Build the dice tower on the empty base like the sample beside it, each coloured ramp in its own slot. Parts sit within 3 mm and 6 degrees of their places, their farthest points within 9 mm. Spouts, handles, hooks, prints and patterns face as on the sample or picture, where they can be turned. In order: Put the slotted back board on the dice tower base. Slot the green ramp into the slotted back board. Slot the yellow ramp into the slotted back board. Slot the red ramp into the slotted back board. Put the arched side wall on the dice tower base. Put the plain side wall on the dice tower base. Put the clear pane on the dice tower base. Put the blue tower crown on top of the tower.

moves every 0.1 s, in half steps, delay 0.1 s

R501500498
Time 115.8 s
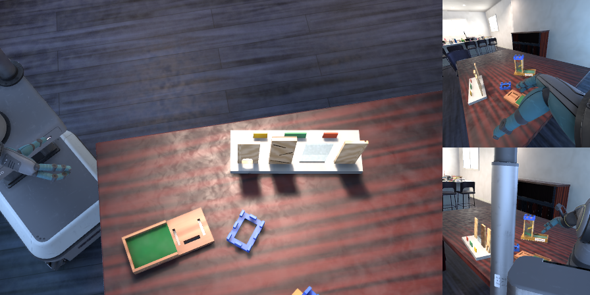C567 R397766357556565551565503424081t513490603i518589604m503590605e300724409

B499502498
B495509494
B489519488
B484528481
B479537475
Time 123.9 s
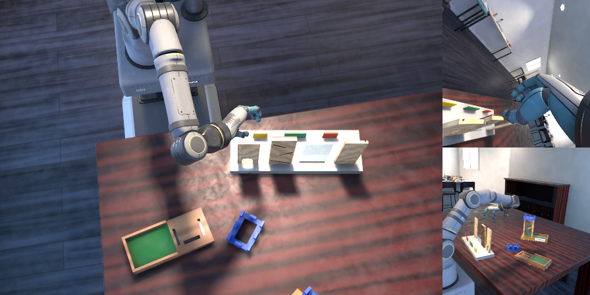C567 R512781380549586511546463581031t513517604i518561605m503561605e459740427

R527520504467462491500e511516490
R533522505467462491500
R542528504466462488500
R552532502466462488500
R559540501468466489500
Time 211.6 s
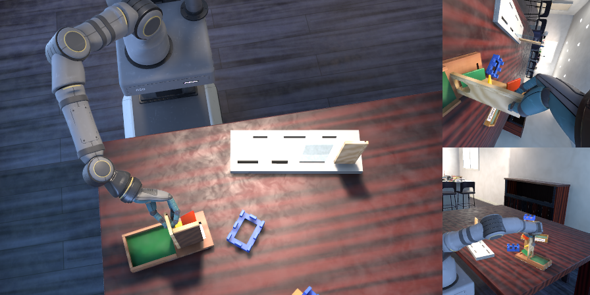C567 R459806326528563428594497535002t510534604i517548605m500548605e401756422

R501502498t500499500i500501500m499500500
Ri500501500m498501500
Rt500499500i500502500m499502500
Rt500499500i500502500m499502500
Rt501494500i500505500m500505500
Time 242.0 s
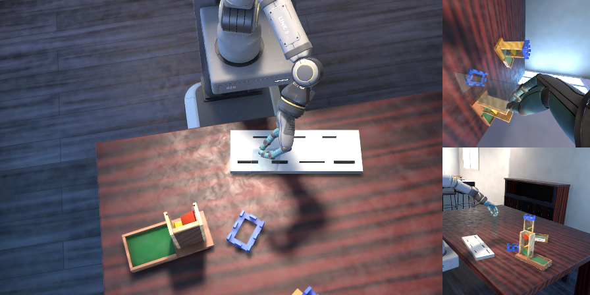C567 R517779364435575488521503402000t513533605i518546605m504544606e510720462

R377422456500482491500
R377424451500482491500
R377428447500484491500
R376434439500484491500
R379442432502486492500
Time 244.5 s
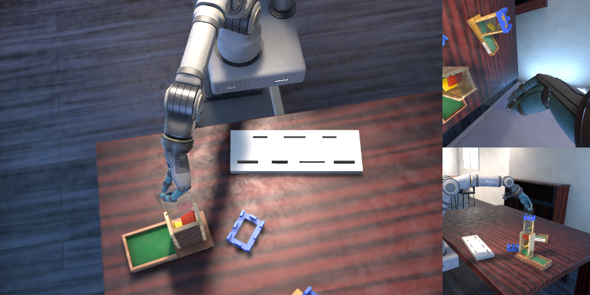C567 R464759332446581478540502408000t513533605i518546605m504544606e496727441

hold
R501502498
R503504499502500501500
R504510497
R501512498502498501500
R497512496
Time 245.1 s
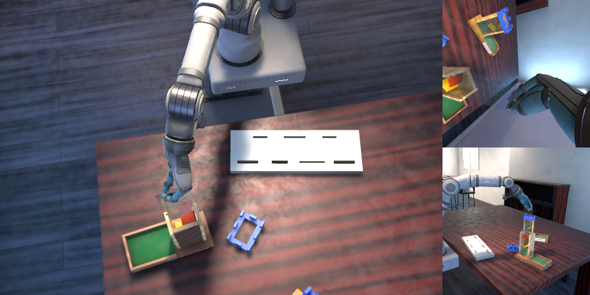C567 R465761332445581478540503408000t513533605i518546605m504544606e496727441

R492508498
R489504499
R488502501
R489500504
R493500506
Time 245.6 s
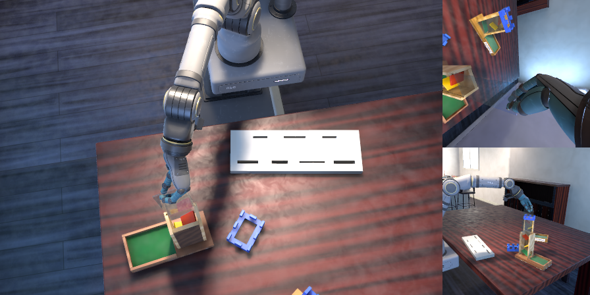C567 R463762332445581478541503409000t513533605i518546605m504544606e495727440

R495498506
R497498507
hold
hold
R501500498
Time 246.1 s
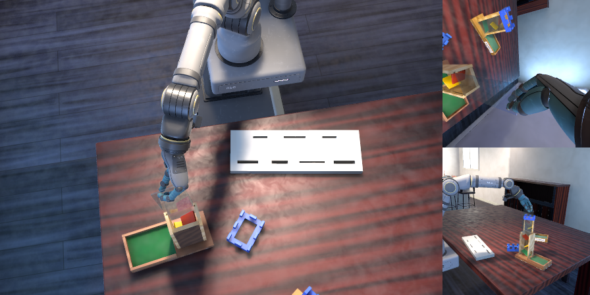C567 R462762333445581478541503409000t513533605i518546605m504544606e495727441

R501500494
hold
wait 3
R501500498
R500500496
R500502496503502499500
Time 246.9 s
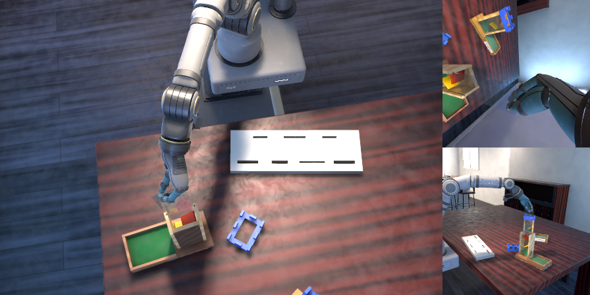C567 R462762332445581478541503409000t513533605i518546605m504544606e495727441

hold
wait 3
R501500498
hold
R501502498
R500504500
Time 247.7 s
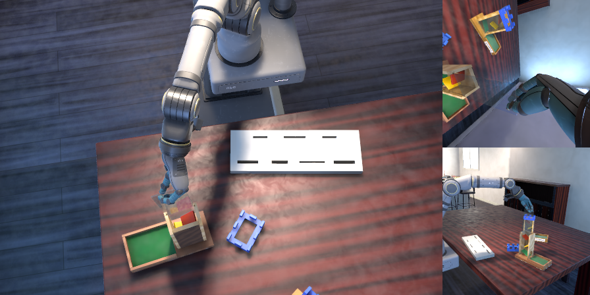C567 R462762331446581479540504408000t513533605i518546605m504544606e495728440

R500506500
R500506500
R502506501498500504500
R505504503497500507500
R512506503497500512500
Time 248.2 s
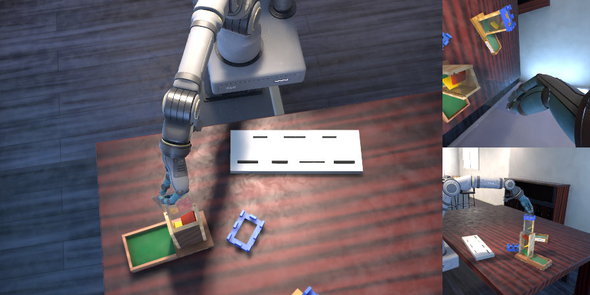C567 R463763331445581479540504408000t513533605i518546605m504544606e495727440

R515508505496500514500
R515508505496500514500
R515506505494500513500
Rt498508497i499493497
hold
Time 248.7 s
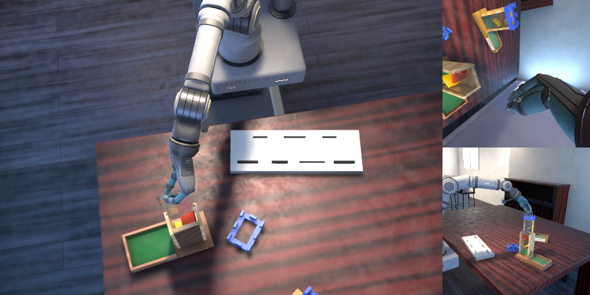C567 R465765332439576477540504408000t513533605i518546605m504544606e498726442

hold
hold
hold
R500514500
R500528500
R500542500
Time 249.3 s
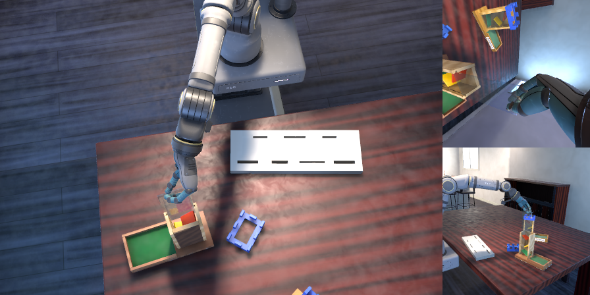C567 R465765333437574476540504408000t513532605i518545605m504544606e498725443

R500550500503502499500
R500558500
R500566500
R500578500500500500500
R500584500
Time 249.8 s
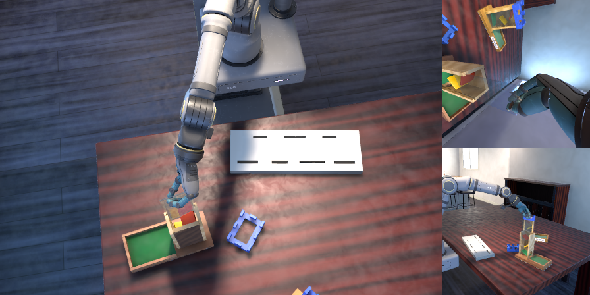C567 R466775333437575477539505408000t513532605i518545605m504544606e499726442

R500588500
R500590500t499509497i499495498
R500590500
R502586501
R502572501
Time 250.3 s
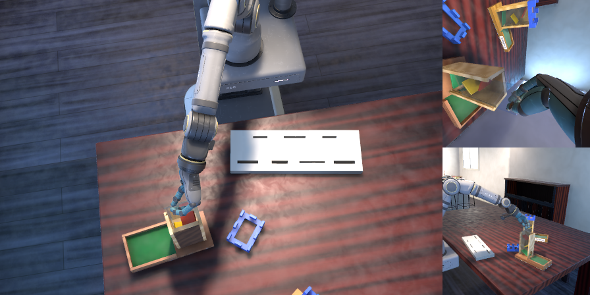C567 R466793333437574477539504408000t513532605i517545605m504544606e500728437

R502554501
R500538500
R500528500
hold
hold
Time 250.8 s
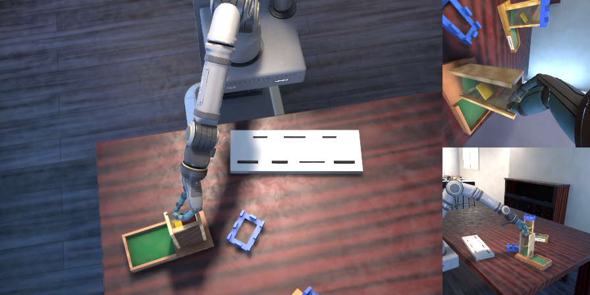C567 R466803333437575477539504408000t513532605i517545605m504544606e501730434

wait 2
Rt500504499i500497499m500498499
Rt501500500i501500500m500499500
Rt500499500i500501500m500501500
Rt500499500i500502500m500502500
Rt500498500i499502500m500503500
Rt500497500i500503500m500503500
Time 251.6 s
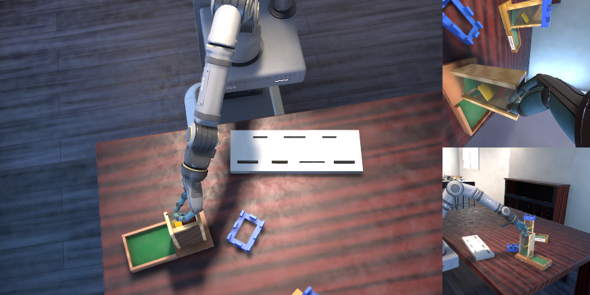C567 R466804333437575477539504408004t512530605i517547605m504546606e501730434

Rt500493500i500507500m500508500
Rt500495499
hold
hold
hold
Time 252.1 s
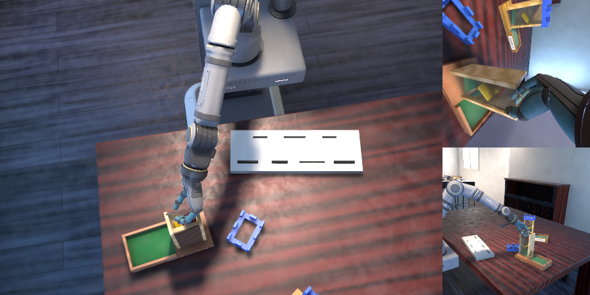C567 R466804333437574477539504408016t512525604i517554605m504554606e501730434

Rm500500499
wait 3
R505482503
R515464505
R532444508499496497500
R551442513498488495500t500496500i500503500m500504500
R579464515501478489500t500491500i500509500m500510500
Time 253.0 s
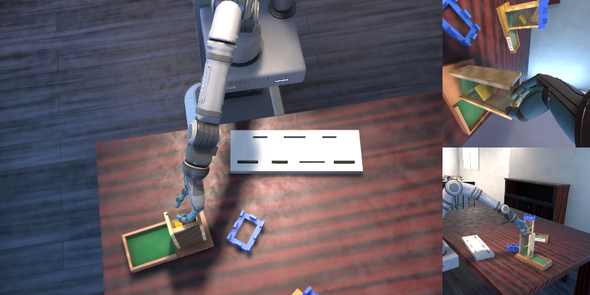C567 R469798333438575476540504408017t512525604i517554605m504554605e501728438

R604498518505468485500t500486500i500514500m500514500
R617538515511460485500t500483500i500517500m500517500
R617568511514456489500t500482500i500518500m500518500
R608590506513454495500t500481500i500518500m500518500
R600606503507454499500t500483499i500513500m500516500
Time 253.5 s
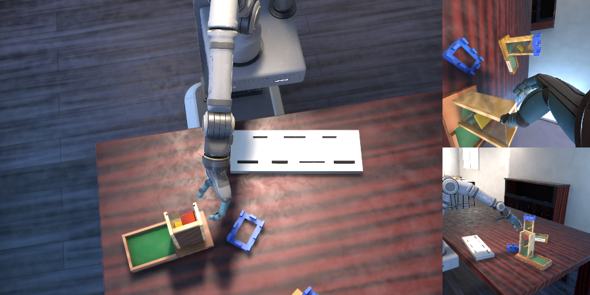C567 R489802336450580468560504420061t512503605i518577606m503577605e496727440

R592614501500454500500i500509498
R586618501491454500500
R572608498487458500500
R556596498485464499500
R537578496487472499500
